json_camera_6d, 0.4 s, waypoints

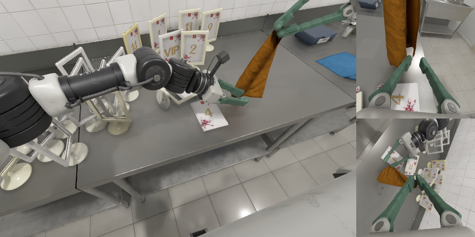R 256 -226 383, -67 25 70, -65 -64 -40, 3. L 215 -72 527, 88 17 45, 14 80 -58, 24. Camera 513, 0 -58 -81
{"right": {"position": [0.256, -0.226, 0.383], "rotation": [-0.349, 0.725, -0.594, -0.651, -0.644, -0.403], "gripper": 0.003}, "left": {"position": [0.215, -0.072, 0.527], "rotation": [0.461, -0.571, -0.679, 0.141, 0.803, -0.579], "gripper": 0.024}}

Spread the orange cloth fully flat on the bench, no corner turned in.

{"right": {"position": [0.257, -0.226, 0.383], "rotation": [-0.349, 0.725, -0.594, -0.651, -0.643, -0.404], "gripper": 0.005}, "left": {"position": [0.215, -0.072, 0.527], "rotation": [0.462, -0.571, -0.679, 0.142, 0.803, -0.579], "gripper": 0.024}}
